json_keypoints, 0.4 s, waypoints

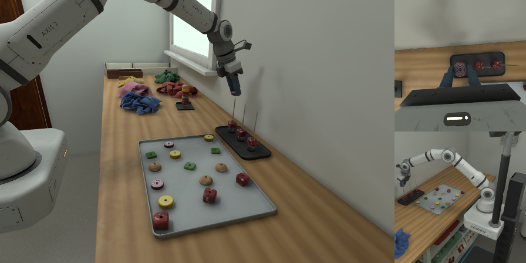R 772 209 185, 38 0 -92, 2 -100 1, 32. Base. Camera 334 -575 412, 31 85 -42, 94 -33 4
{"arm": {"points": [726.6, 209.2, 295.8, 771.9, 234.7, 184.6, 772.9, 182.5, 185.3]}, "base": [0.0, 0.0, 0.000]}

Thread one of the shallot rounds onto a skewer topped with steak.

{"arm": {"points": [725.9, 208.2, 260.6, 771.2, 233.1, 149.4, 772.2, 182.1, 150.1]}}
